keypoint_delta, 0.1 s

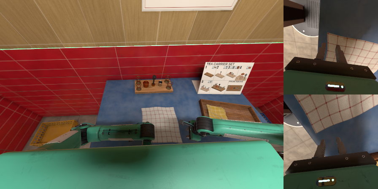R 317 680 180, 2 100 8, 22 -8 97, 34. L 29 694 139, 0 100 1, -3 -1 100, 30. Base. Camera 752, 0 80 60, 100 0 0

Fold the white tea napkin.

R475502482505497485489503488 L500500500 B500500500
